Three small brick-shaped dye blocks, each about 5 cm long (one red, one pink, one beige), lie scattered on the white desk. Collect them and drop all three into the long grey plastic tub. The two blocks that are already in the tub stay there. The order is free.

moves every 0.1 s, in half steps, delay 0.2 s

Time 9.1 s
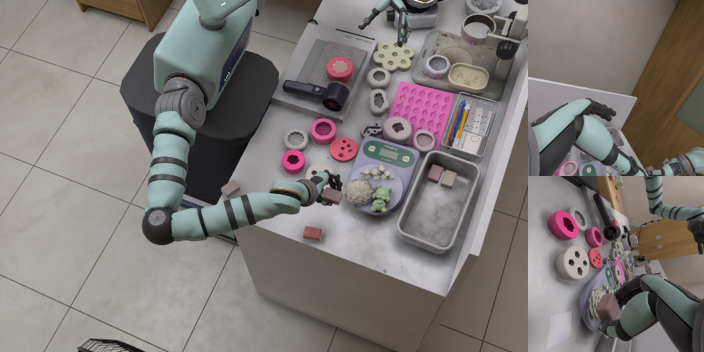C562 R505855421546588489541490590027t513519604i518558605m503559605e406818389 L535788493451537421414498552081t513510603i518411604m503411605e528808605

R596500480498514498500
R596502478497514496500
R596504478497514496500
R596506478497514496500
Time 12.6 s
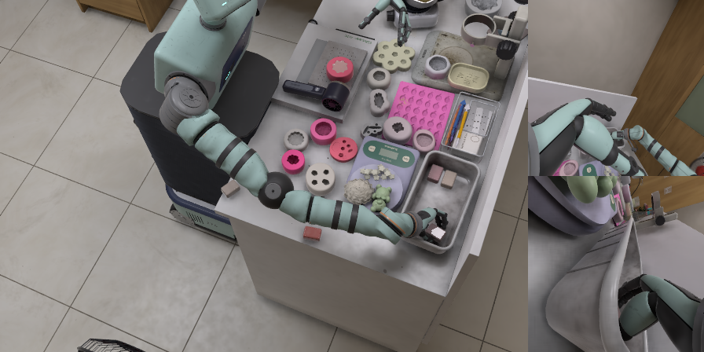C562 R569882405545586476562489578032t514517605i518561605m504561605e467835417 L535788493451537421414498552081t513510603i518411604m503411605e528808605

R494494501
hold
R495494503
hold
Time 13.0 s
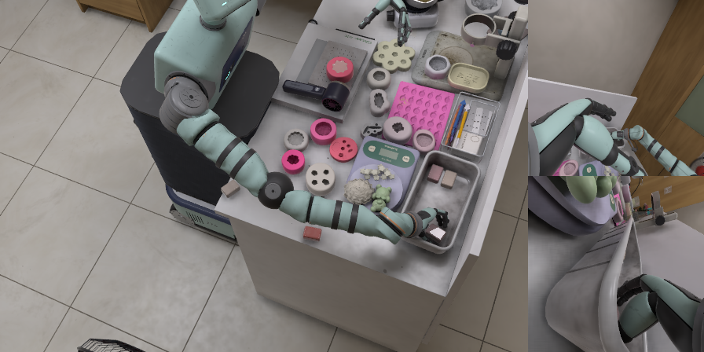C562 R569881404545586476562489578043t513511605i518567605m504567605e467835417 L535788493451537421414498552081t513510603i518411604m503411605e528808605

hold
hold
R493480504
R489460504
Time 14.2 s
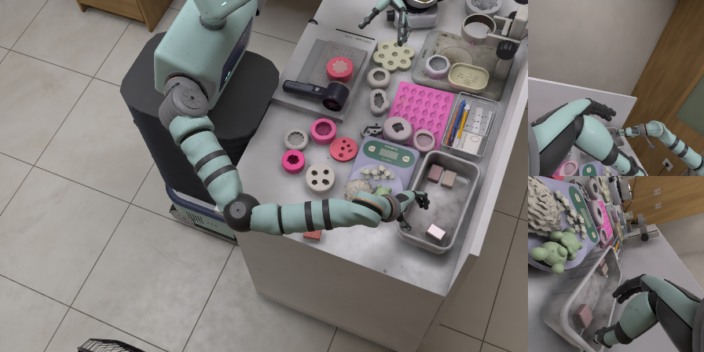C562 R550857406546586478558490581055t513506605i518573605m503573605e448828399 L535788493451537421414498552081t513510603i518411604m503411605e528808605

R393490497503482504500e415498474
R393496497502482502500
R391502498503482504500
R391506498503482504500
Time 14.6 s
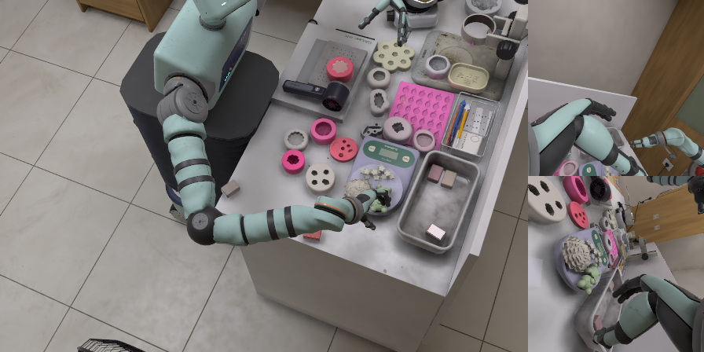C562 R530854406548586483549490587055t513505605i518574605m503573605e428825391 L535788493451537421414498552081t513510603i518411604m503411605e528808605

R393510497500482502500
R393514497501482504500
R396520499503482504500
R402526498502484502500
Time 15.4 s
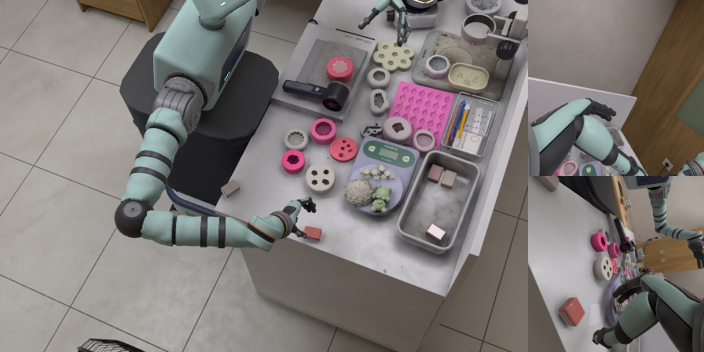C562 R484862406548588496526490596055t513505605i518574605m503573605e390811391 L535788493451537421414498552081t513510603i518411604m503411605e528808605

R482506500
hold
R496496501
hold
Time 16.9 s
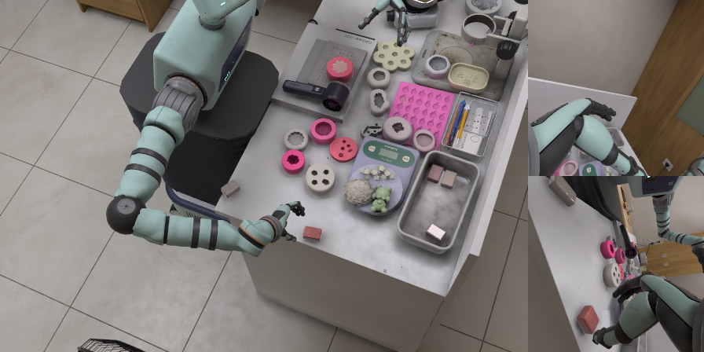C562 R479867406547588497524490596055t513505605i518574605m503573605e385810393 L535788493451537421414498552081t513510603i518411604m503411605e528808605

R526540507
R524540505t500501500i500497500m500497500
R519532504t500503500i500495500m500495500
R513526503i500494500m500495500
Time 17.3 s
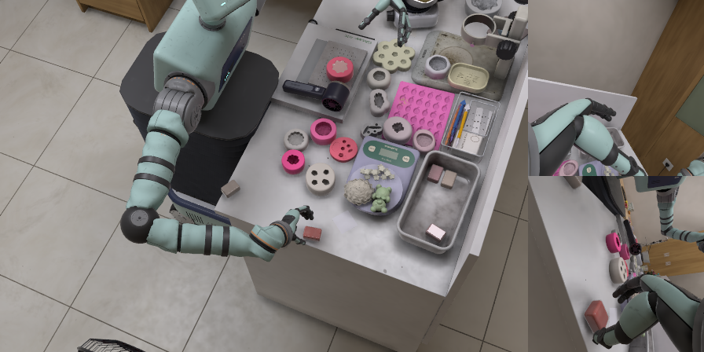C562 R485876407547588499523489597055t513505605i518574605m503573605e390819391 L535788493451537421414498552081t513510603i518411604m503411605e528808605

R506518501t500503500i500495500m500495500
R504510501t500503500
R502504502t500503500
Rt500504500
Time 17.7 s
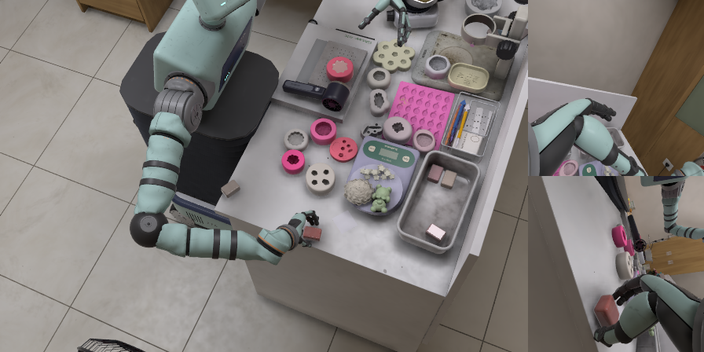C562 R488882407547588499523489597046t513508605i518567605m504567605e394826391 L535788493451537421414498552081t513510603i518411604m503411605e528808605

Ri500497500m500498500
Rt500501500i500499500m499500500
Rt500503500i500498500m500498500
Rt500502500i500498500m500498500
Rt500507500i500493500m500492500
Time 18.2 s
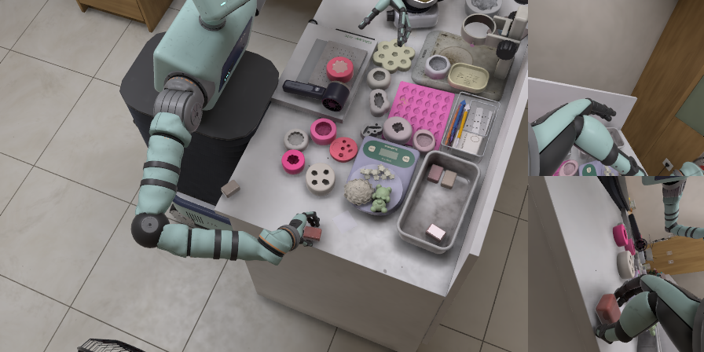C562 R488883407547588498524489597040t513512605i518565605m503565605e394827391 L535788493451537421414498552081t513510603i518411604m503411605e528808605

Rt500512500i500489500m500489500
Rt500506499i500497500m500499500
Rt501511497i499495498m500498498
Rt501517495i499492497m500496497
Rt501515496
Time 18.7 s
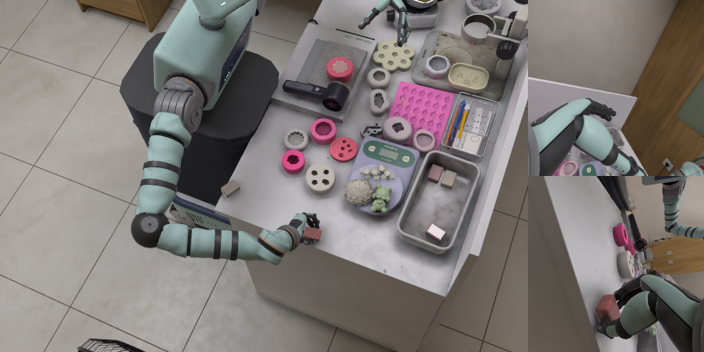C562 R488883407547588498524489597029t513517605i518559606m503559606e394827391 L535788493451537421414498552081t513510603i518411604m503411605e528808605

Rt501515496i500489498m501494499
hold
hold
R498480502t500515496
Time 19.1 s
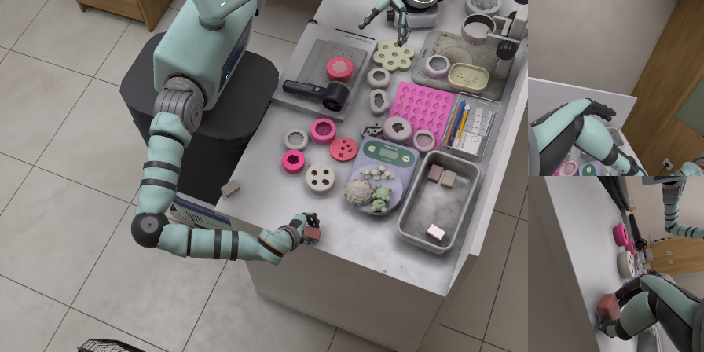C562 R488883407547588498524489597027t513520604i517559605m503560605e394827391 L535788493451537421414498552081t513510603i518411604m503411605e528808605

R498462502
R500442502
R509424504500502498500
R526414507500504498500
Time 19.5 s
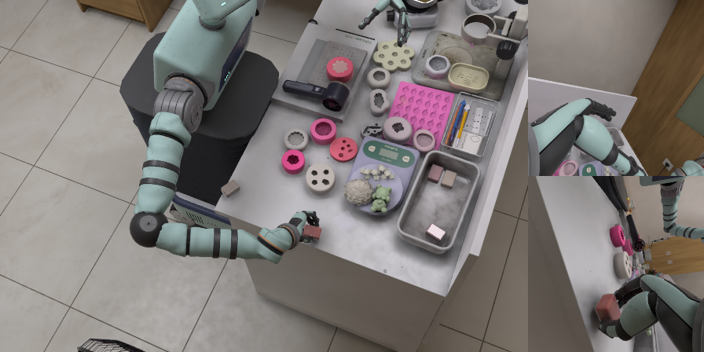C562 R488879407547588498524489597027t513519604i518559605m504560605e394824391 L535788493451537421414498552081t513510603i518411604m503411605e528808605

R545414509500504498500
R568428513500506498500
R585446515499508496500
R595466517499508496500
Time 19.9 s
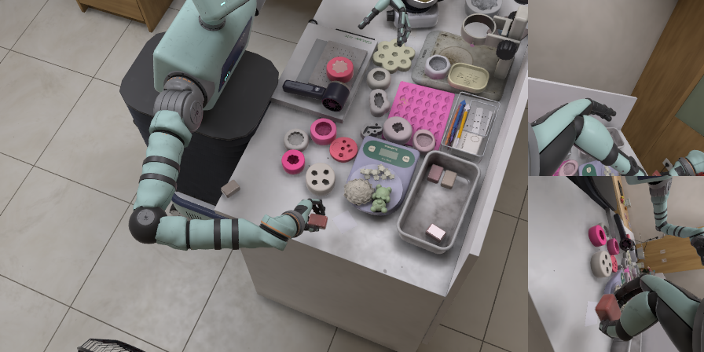C562 R493864408548588497525489596027t512519604i518559605m504559605e397817390 L535788493451537421414498552081t513510603i518411604m503411605e528808605

R598482519499508496500
R600492520497508496500t502515496
R602496520497508496500
R602500520499508496500
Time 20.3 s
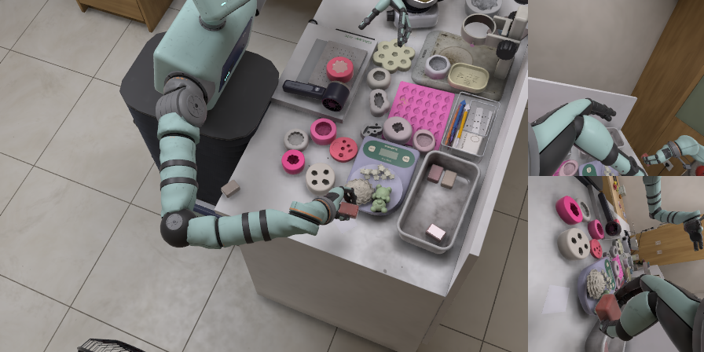C562 R515854411549587494531489594027t512519604i518559605m504560605e416822389 L535788493451537421414498552081t513510603i518411604m503411605e528808605

R600504520499508496500
R600508518497508496500
R596510519497508496500
R583512518497506496500
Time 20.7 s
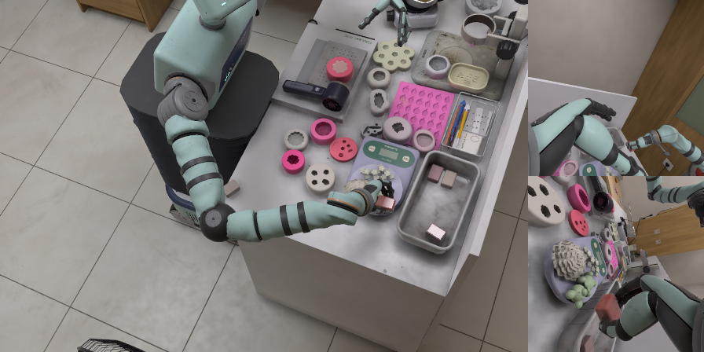C562 R538855415550586491536489593027t513519604i518559605m504559605e438826394 L535788493451537421414498552081t513510603i518411604m503411605e528808605

R568512515497504496500
R549510510
R532508506
R513504503500502498500
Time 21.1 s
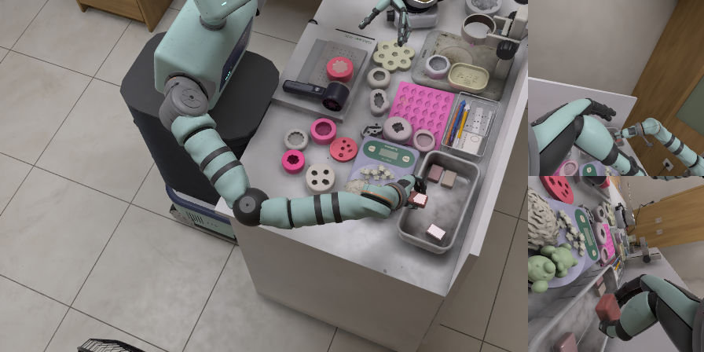C562 R555857417550586488539490591027t513519604i518559605m504559605e455827404 L535788493451537421414498552081t513510603i518411604m503411605e528808605

hold
hold
R498496500
hold
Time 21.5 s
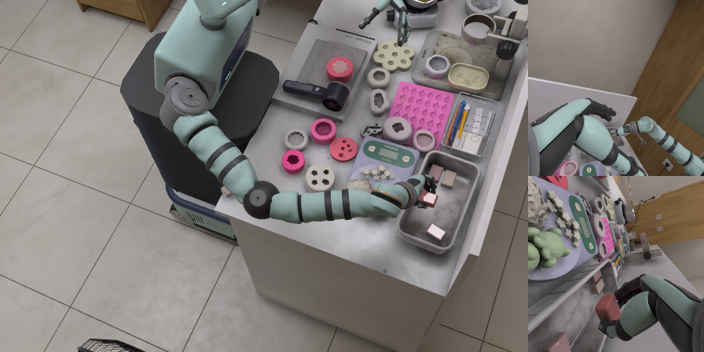C562 R562859418551585487540490591027t513519604i518559605m504559605e459827407 L535788493451537421414498552081t513510603i518411604m503411605e528808605

R498500502
R500510502t503515496m499494498
R505520503
R509536504
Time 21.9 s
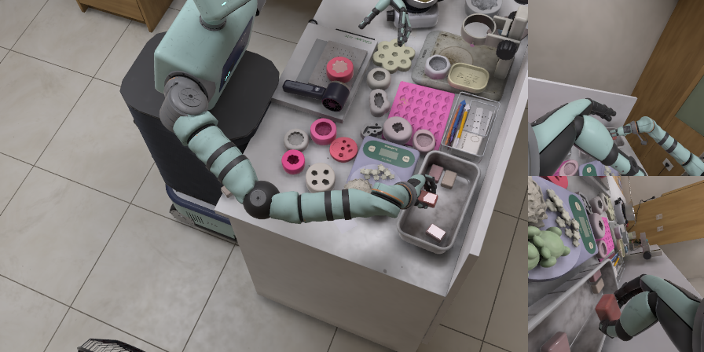C562 R562859418551585487540490591027t513519604i518559605m504559605e460827407 L535788493451537421414498552081t513510603i518411604m503411605e528808605

R511550506
R511556504
R509554502t500515497m500496499
R507544503
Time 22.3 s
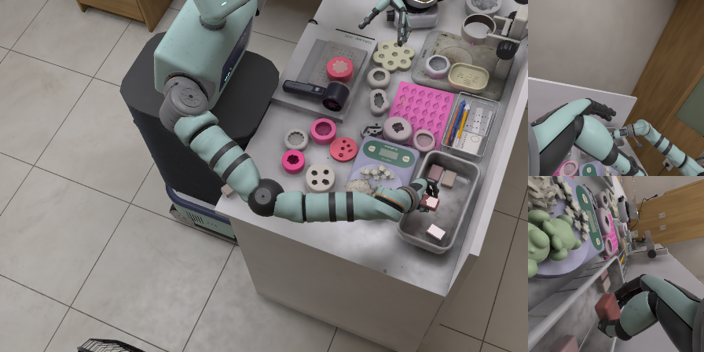C562 R564868419551585487540489591027t515519604i518559605m503559605e462831411 L535788493451537421414498552081t513510603i518411604m503411605e528808605

R504534501t500512498i500492498m500497499
R500524500t500504499i500497499m500499499
R498516500t501500500i500501500m500501500
Rt501499500i500501500m500501500
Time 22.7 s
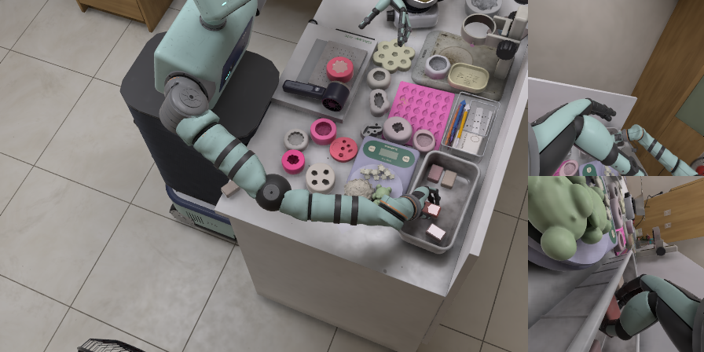C562 R567879419551585488540489591027t514519605i518559605m503559605e466835416 L535788493451537421414498552081t513510603i518411604m503411605e528808605

Rt501499500i500502500m500502500
R496496501t500498500i500502500m500502500
Rt500494500i500507500m500506500
Rt499494500i500506500m500506500
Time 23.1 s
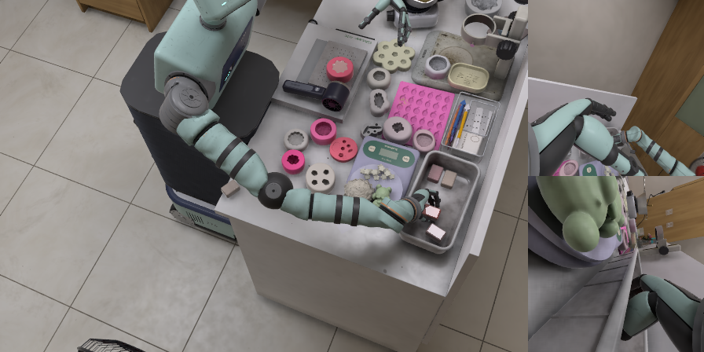C562 R567881419551585487540489591031t515517605i518561605m503560605e467836417 L535788493451537421414498552081t513510603i518411604m503411605e528808605

Rt498496500
R496494501m501502500
R494482501
R490466502
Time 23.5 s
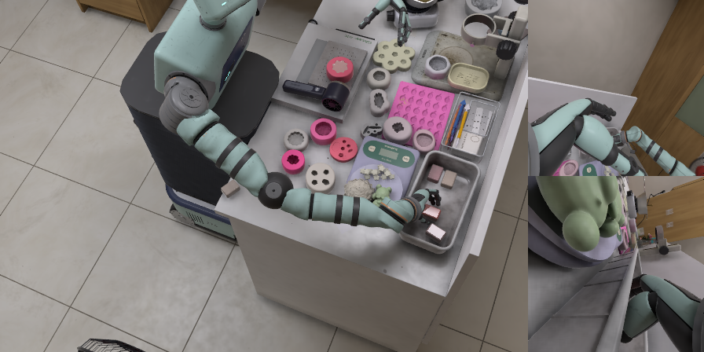C562 R567881419551585487540490591042t514512605i518567605m503566605e467836417 L535788493451537421414498552081t513510603i518411604m503411605e528808605

R483446506
R473428506t500499500i500501500m500502500
R455422509500498502500t500494500i500507500m500507500
R434426516499494506500e456478454
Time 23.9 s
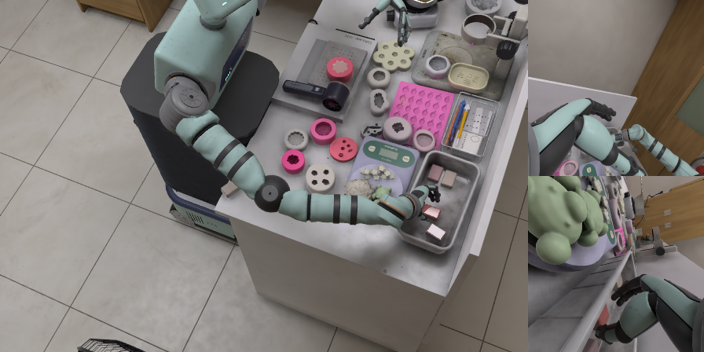C562 R566875419551585487540490591043t513511605i518567605m504567605e464834413 L535788493451537421414498552081t513510603i518411604m503411605e528808605

R420438518499486515500i500505500
R414452520498478521500
R412466520499474525500
R410476520500472529500
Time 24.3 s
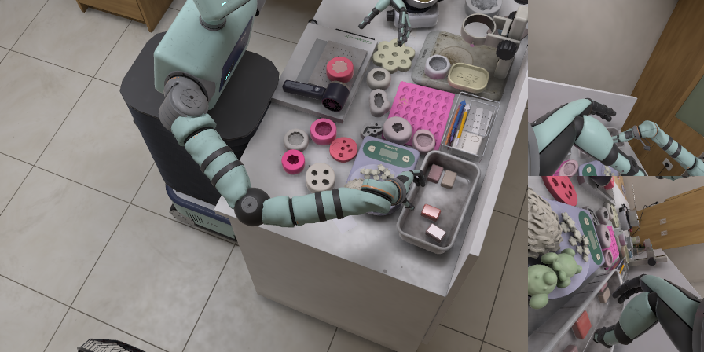C562 R553860422547587488537493593055t513506605i518573605m504573605e453828403 L535788493451537421414498552081t513510603i518411604m503411605e528808605

R408484521500472529500
R408488521497472527500
R408492521498472529500
R408494521498472529500
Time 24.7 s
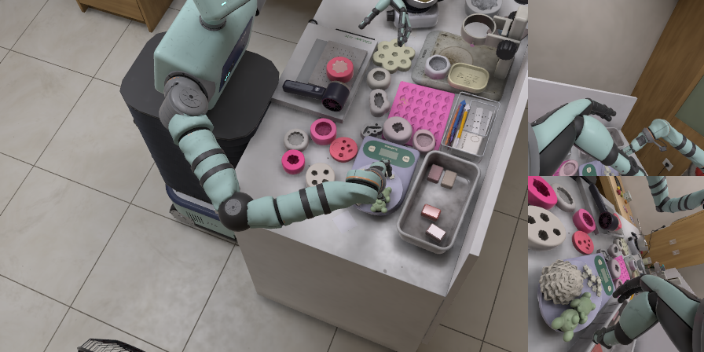C562 R533855427532595494518500598056t513505605i518574605m504574605e446821397 L535788493451537421414498552081t513510603i518411604m503411605e528808605

R408496521498472529500
R410496520498472529500
R410498520500474529500
R409498523499474527500
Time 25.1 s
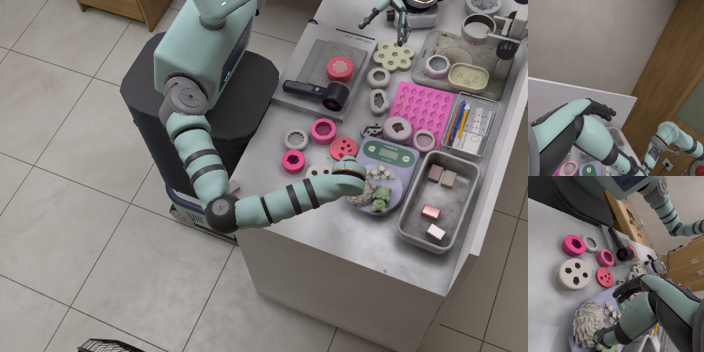C562 R512854432514599496498504600056t513505605i518574605m504574605e440816394 L535788493451537421414498552081t513510603i518411604m503411605e528808605

R409498523497472527500
R409502523498472529500
R409504523498472529500
R411506522498474529500
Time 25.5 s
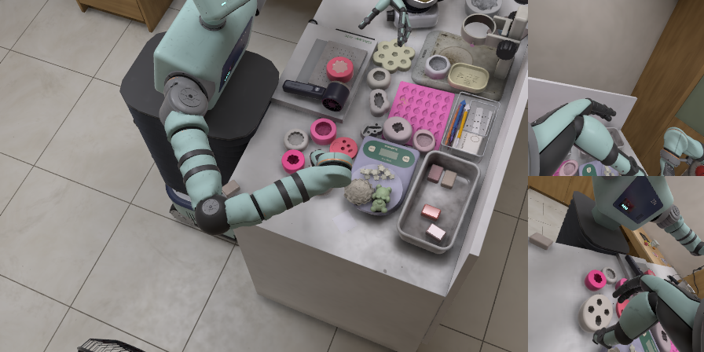C562 R492854436495600495477504597056t513505605i518574605m504574605e435812392 L535788493451537421414498552081t513510603i518411604m503411605e528808605

R411508522498474529500
R411512522497472527500
R411518522497474527500
R411522522499476527500
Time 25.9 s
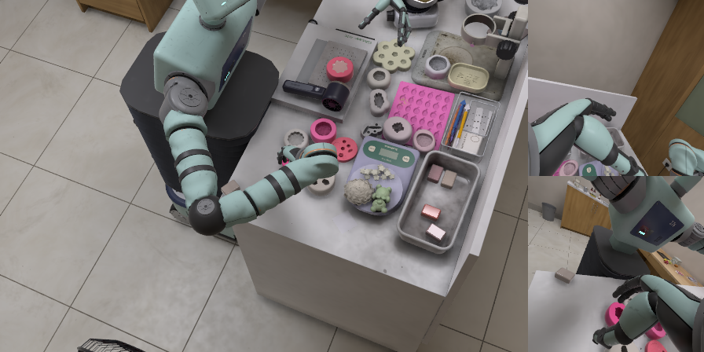C562 R472856441476597490458499591056t513505605i518574605m504574605e431811391 L535788493451537421414498552081t513510603i518411604m503411605e528808605

R419526521500480520500
R428528519499486515500
R446524513
R463516510501498504500
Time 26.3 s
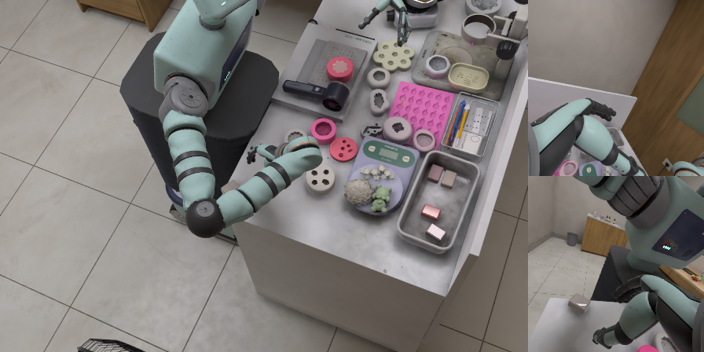C562 R453861445462591483443492582056t513505605i518574605m504574605e429814390 L535788493451537421414498552081t513510603i518411604m503411605e528808605

R481508506
hold
hold
R498496500
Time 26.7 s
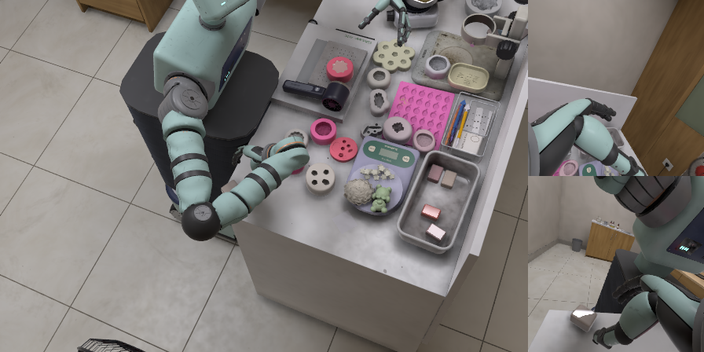C562 R444866447459589481441490580056t513505605i518574605m504574605e427816390 L535788493451537421414498552081t513510603i518411604m503411605e528808605

hold
R496500501
R489510498
R480520494
R469530490
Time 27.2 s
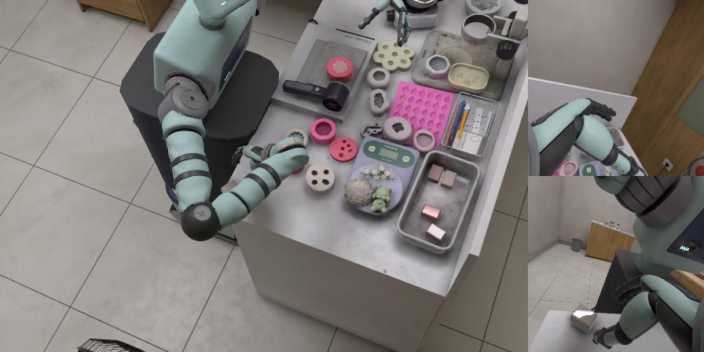C562 R444866447459589481441490580056t513505605i518574605m504574605e426816390 L535788493451537421414498552081t513510603i518411604m503411605e528808605

R465538489
R467542488
R474540491t500504500i500496500m500496500
R480532492i500498500m500499500
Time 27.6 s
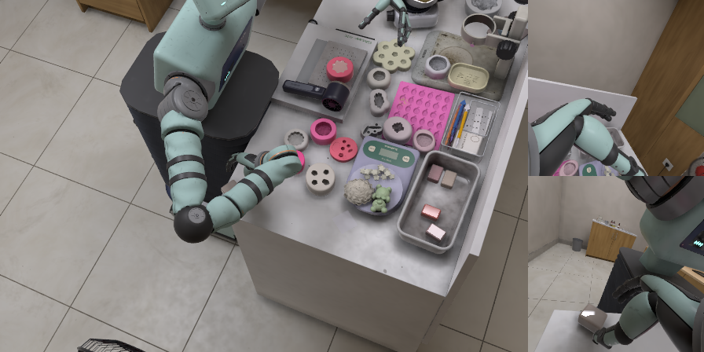C562 R438873445459589481441489580056t513505605i518574605m504574605e421817389 L535788493451537421414498552081t513510603i518411604m503411605e528808605

R485526495t500501500i500499500
R489518498t500504500i500495500m500495500
R494510499t500504500m500495500
hold
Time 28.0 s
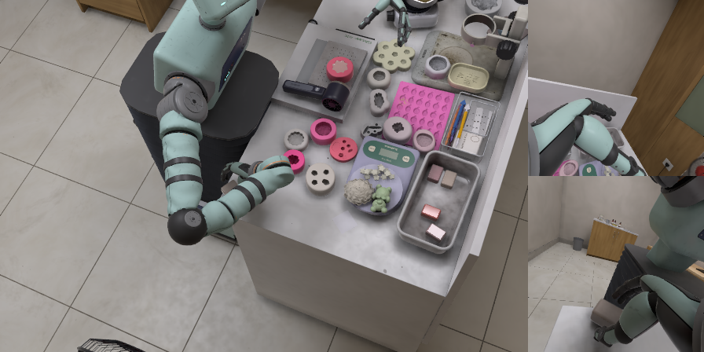C562 R434881443459589481441489580051t513508605i518571605m504572605e418820389 L535788493451537421414498552081t513510603i518411604m503411605e528808605

R498498500t500504500i500498500m500499500
Rt499500500m500499500
Rt500503500i500497500m500499500
Rt499500500i500499500
Ri500501500
Rt500499500i500501500
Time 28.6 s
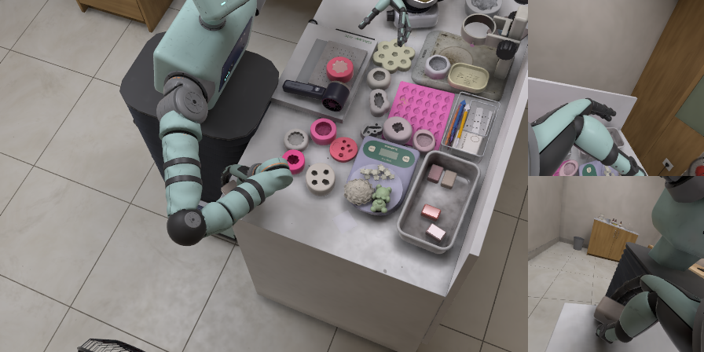C562 R433883443459589481441490580040t513513605i518565605m504567605e418820389 L535788493451537421414498552081t513510603i518411604m503411605e528808605

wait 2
Rt500502500i500498500m500499500
Rt500507500i500493500m500493500
Rt500512500i500488500m500488500
Rt500508500i500492500m500491500
Rt500504499i500497499m500501500
R500500500t501511497i499495498m500501499
